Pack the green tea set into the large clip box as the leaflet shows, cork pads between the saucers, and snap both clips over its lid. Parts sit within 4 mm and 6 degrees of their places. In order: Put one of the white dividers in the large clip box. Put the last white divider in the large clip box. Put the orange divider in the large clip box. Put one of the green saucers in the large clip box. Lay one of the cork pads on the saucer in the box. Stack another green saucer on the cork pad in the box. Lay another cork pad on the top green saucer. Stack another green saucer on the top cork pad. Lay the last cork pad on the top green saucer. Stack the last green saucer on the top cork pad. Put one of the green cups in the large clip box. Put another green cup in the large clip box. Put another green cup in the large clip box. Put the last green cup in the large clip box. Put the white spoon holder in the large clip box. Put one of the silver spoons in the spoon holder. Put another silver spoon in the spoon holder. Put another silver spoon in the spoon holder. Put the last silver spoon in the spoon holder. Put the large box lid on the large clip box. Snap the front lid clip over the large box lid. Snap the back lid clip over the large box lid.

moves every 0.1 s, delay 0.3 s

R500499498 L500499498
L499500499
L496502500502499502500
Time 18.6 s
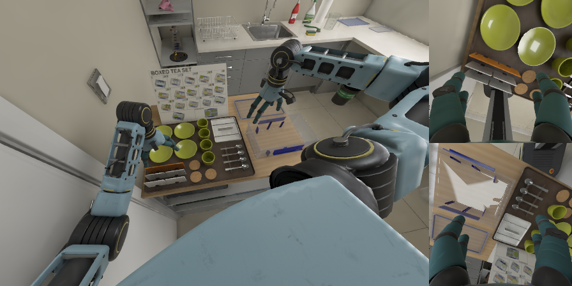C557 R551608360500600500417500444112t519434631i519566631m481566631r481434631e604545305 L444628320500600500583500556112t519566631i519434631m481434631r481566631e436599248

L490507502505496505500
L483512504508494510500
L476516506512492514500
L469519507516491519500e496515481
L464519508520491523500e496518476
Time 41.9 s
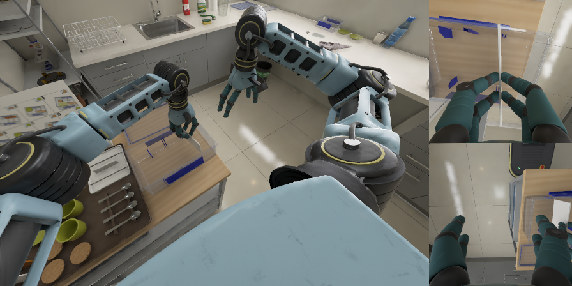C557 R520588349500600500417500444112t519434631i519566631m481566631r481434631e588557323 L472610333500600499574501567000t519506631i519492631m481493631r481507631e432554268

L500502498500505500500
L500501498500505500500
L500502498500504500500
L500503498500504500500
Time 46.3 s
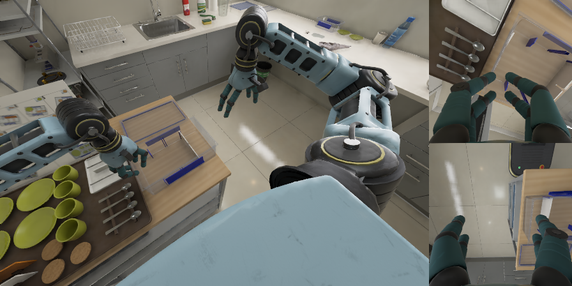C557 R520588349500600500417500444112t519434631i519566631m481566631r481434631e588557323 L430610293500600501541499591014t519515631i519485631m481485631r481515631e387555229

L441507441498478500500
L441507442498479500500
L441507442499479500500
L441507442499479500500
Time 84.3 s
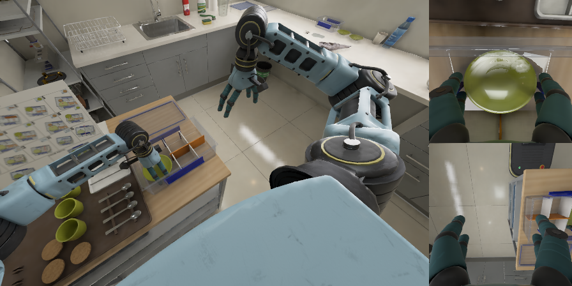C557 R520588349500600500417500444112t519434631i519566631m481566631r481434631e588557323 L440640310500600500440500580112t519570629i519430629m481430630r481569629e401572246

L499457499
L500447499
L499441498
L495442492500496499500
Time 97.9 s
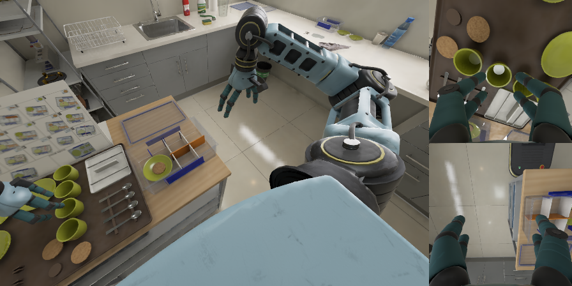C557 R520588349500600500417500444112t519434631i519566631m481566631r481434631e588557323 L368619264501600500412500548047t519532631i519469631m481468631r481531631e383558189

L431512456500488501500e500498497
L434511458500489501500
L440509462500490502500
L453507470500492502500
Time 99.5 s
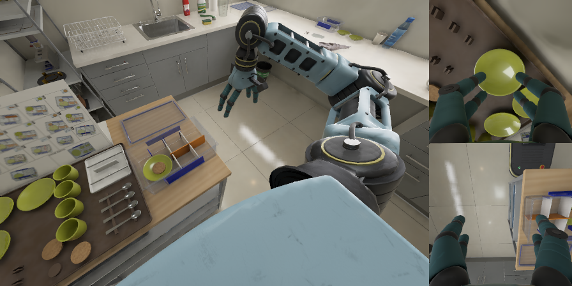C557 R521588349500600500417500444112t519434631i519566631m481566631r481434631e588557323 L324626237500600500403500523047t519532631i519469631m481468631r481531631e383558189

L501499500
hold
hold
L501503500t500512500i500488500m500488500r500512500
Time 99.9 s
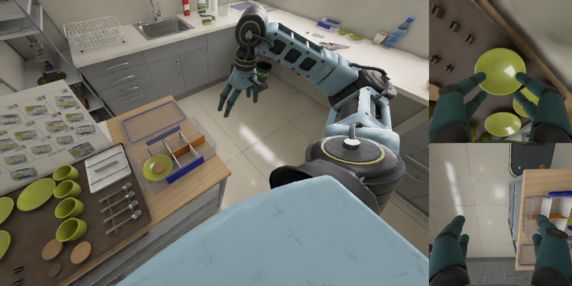C557 R521588349500600500417500444112t519434631i519566631m481566631r481434631e588557323 L325626237500600500403500523047t519532631i519469631m481468631r481531631e383558188

L501508499t500524500i500476500m500476500r500524500
L501513499t500530500i500466499m500467499r500533499
L501516499t500524499i500472498m500473498r500527498
L501521499t499514498
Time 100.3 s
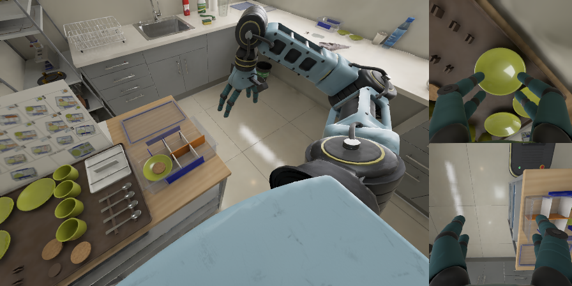C557 R521588349500600500417500444112t519434631i519566631m481566631r481434631e588557323 L325627237500600500403500523069t519544631i519458632m481458632r481542632e383559189

L500525499i500493498
L501524500t500502499r500503499
L501520500
L501512499
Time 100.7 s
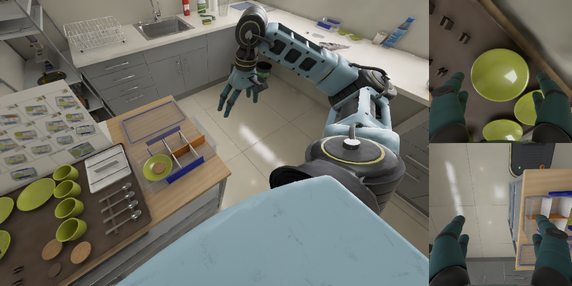C557 R521588349500600500417500444112t519434631i519566631m481566631r481434631e588557323 L325634237500600500403500523112t518568630i519432630m481432630r481567630e383561191

hold
hold
hold
L501500500t500496502i500506502m500506502r500496502
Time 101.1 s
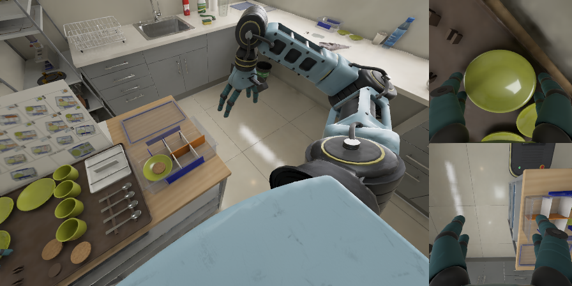C557 R521588349500600500417500444112t519434631i519566631m481566631r481434631e588557323 L325640237500600500403500523112t519569629i519431630m481432630r481569630e383563192

Lm500506502
L502500500t500496501m500505501r500496501
Lt500494500i500501500m500505500r500494500
L501500499t500498501i500503501m500502501r500497501
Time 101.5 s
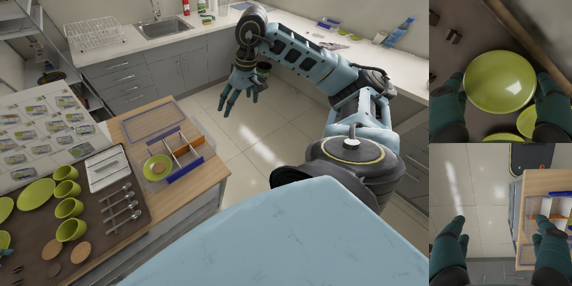C557 R521588349500600500417500444112t519434631i519566631m481566631r481434631e588557323 L325640237500600500403500523112t519566631i519434631m481435631r481566631e383563192

L501499499t500495502i500510503m500508503r500491503
L501494499t500492504i500518505m500516505r500486505
L501487499t500490503i500519505m500518505r500483505
L501474499
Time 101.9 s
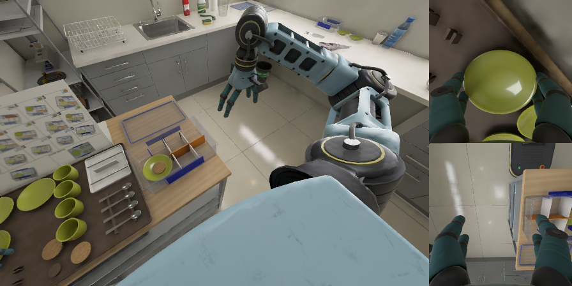C557 R521588349500600500417500444112t519434631i519566631m481566631r481434631e588557323 L325640237500600500403500523112t519564631i519435631m481436631r481564631e383563192

L502461500500501500500m500515503
L510450505500502500500i500516504
L521447512500504500500
L539458523500506500500
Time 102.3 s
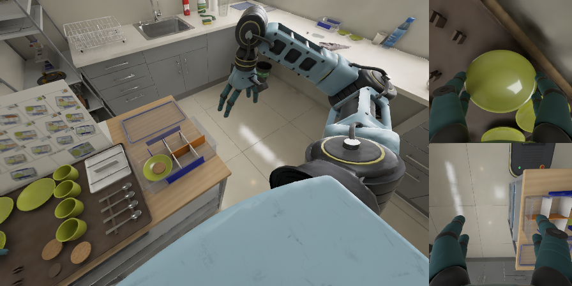C557 R521588349500600500417500444112t519434631i519566631m481566631r481434631e589557323 L325633237500600500403500523110t519563632i519437632m481438632r481563632e383560190

L556473533500509499500
L568485540500511499500
L573490544500512499500
L575492544500513499500e497498511
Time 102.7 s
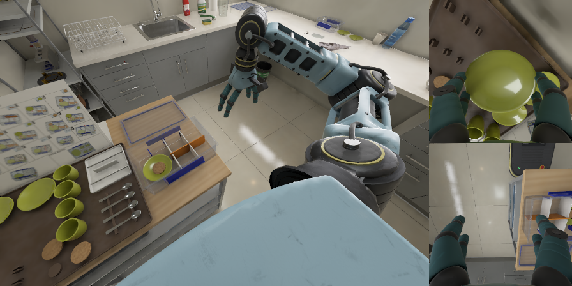C557 R521588349500600500417500444112t519434631i519566631m481566631r481434631e588557323 L335619244499600500404499530110t519563632i519437632m481438632r481563632e384556184

L575492544500513499500
L575492544500513499500
L575492543500512499500
L575492544500512498500
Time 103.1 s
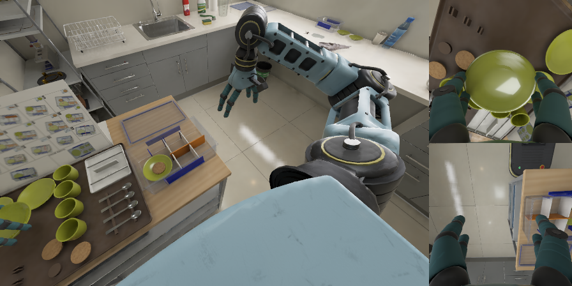C557 R520588349500600500417500444112t519434631i519566631m481566631r481434631e588557323 L359616259499600500410499543110t519563632i519437632m481438632r481563632e383556186

L575492544500513498500
L575492544500513499500
L574493543500513499500
L574494543501512499500e509503561
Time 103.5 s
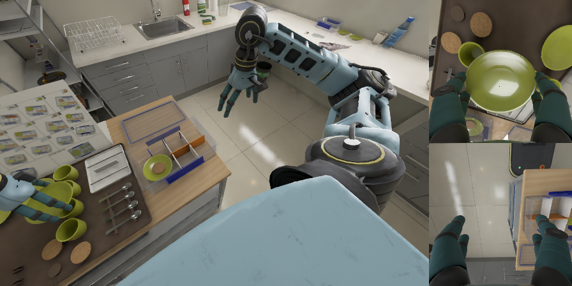C557 R520588349500600500417500444112t519434631i519566631m481566631r481434631e588557323 L383613275499600500417500555110t519563632i519437632m481438632r481563632e381557198

L574495543501512499500
L574497543501512499500
L573499543501513500500
L570501540501512500500
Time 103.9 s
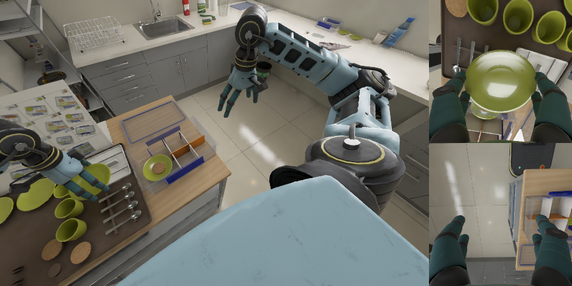C557 R521588349500600500417500444112t519434631i519566631m481566631r481434631e588557323 L408612290500600499426500567110t519563632i519437632m481438632r481563632e383559218

L564502536501511499500
L551502529501508499500
L537501521501506499500
L521500511
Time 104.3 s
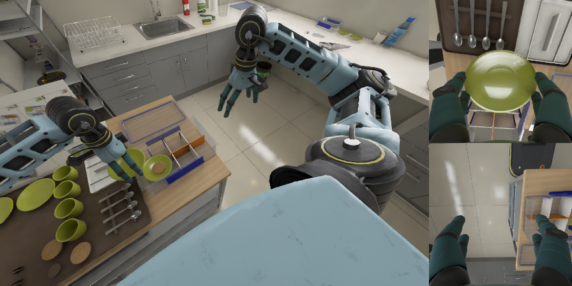C557 R520588349500600500417500444112t519434631i519566631m481566631r481434631e588557323 L431612304499600499436500577110t519563632i519437632m481438632r481563632e392560238

hold
hold
hold
hold
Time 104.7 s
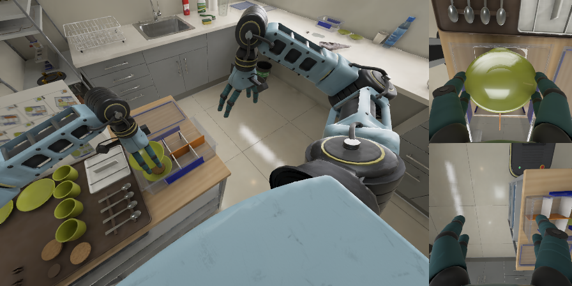C557 R520588349500600500417500444112t519434631i519566631m481566631r481434631e588557323 L441612310500600500440500580110t519563632i519437632m481438632r481563632e398560246

hold
hold
hold
L499499498
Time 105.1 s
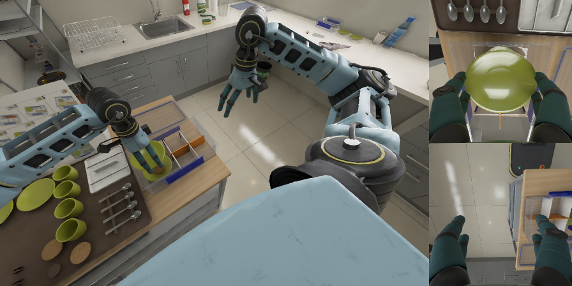C557 R520588349500600500417500444112t519434631i519566631m481566631r481434631e588557323 L441612310500600500440500580110t519563632i519437632m481438632r481563632e398560246

hold
L499500498
L499500498
hold
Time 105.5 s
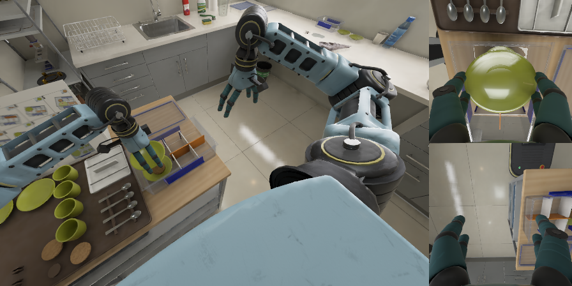C557 R520588349500600500417500444112t519434631i519566631m481566631r481434631e588557323 L441612310500600500440500580110t519563632i519437632m481438632r481563632e398560246

Lt499490503m501516504
hold
L500504498
L500512498
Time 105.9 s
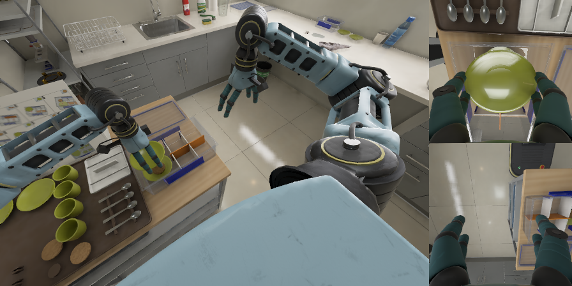C557 R520588349500600500417500444112t519434631i519566631m481566631r481434631e588557323 L440612310500600500440500580110t519563632i519437632m481438632r481563632e398561246

L500523499
L499533499
L499539499
L500542498
